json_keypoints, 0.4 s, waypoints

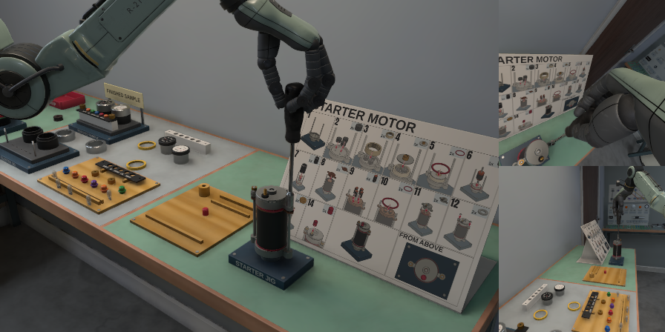R 735 100 330, 0 1 -100, 100 1 0, 19, tips 18 46 149, 28 78 151, 4 89 150, -16 64 143. Base. Camera 764 -689 580, -10 90 -42, 99 11 -1
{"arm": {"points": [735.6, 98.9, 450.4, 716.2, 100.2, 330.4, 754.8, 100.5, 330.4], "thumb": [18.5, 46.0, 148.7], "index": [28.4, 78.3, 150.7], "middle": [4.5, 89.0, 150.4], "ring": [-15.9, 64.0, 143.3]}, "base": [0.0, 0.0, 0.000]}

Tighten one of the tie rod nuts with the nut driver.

{"arm": {"points": [745.7, 102.7, 450.3, 736.0, 110.8, 330.4, 754.5, 95.9, 330.2], "thumb": [18.9, 58.2, 144.8], "index": [28.1, 74.3, 149.8], "middle": [5.1, 82.2, 149.3], "ring": [-15.9, 64.1, 143.4]}, "base": [0.1, 0.0, 0.000]}
